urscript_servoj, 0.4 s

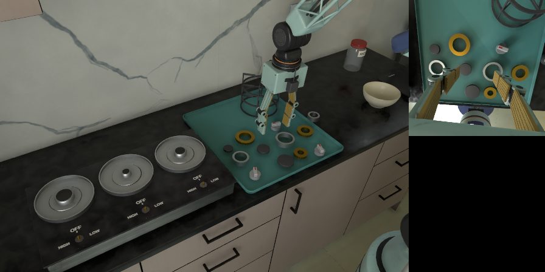R joints -1 20 122 2 37 4, 622 15 961, 2 2 -100, -8 -100 -2, 94. Torso joints 21. Camera -103 714 1737, 66 -37 -65, -50 -87 -1
servoj([-0.0144, 0.3487, 2.1368, 0.0312, 0.6393, 0.0673])
rq_move(118)
set_torso([0.021])

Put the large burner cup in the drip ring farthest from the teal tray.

servoj([0.0679, 0.3861, 2.1639, -0.0028, 0.5932, -0.0640])
